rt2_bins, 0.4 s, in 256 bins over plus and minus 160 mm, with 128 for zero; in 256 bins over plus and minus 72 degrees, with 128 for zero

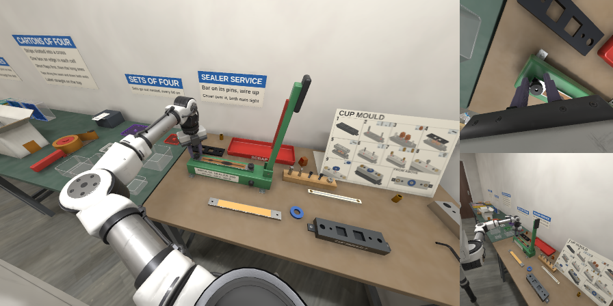R 708 326 885, 1 -2 -100, 74 -67 2, 30. Base. Camera 251 25 1339, 72 22 -65, 29 -96 0

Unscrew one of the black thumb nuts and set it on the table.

0 114 125 128 128 128 128 189 128 128 128
